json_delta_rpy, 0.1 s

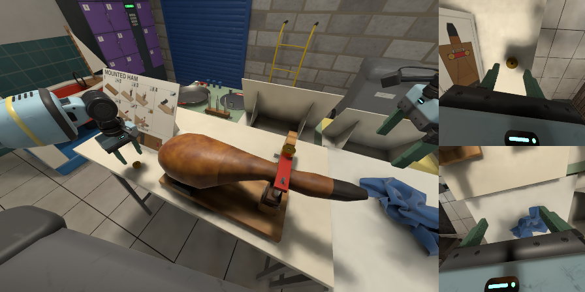R 531 -314 235, 0 0 -100, 98 -18 0, 110. L 462 429 64, 0 0 -100, -93 37 0, 51. Base. Head 14 45. Camera 187 20 479, 69 17 -70, 25 -97 0

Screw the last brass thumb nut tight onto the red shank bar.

{"left": {"position": {"x": -1.0, "y": -0.8, "z": -11.6}}}
